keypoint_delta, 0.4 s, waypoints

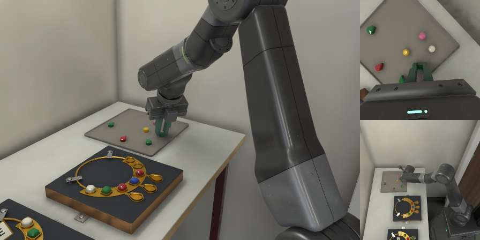R -32 462 929, -14 94 32, 92 0 40, 15. Base. Camera 1286, 2 42 91, 100 -5 0

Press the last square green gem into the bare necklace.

R495464477514500505486500493 B500500500
